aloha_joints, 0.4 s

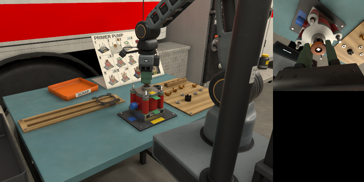R joints -13 6 124 0 50 -39, 402 81 157, 0 0 -100, 79 -61 0, 34. Torso joints 509. Base. Camera -316 539 466, 80 -46 -39, -49 -87 1
[-0.235, 0.106, 2.160, -0.003, 0.875, -0.672, 0.36, 0.509, 0.000, 0.000, 0.000]

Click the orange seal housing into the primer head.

[-0.235, 0.143, 2.182, -0.003, 0.813, -0.672, 0.00, 0.509, 0.000, 0.000, 0.000]
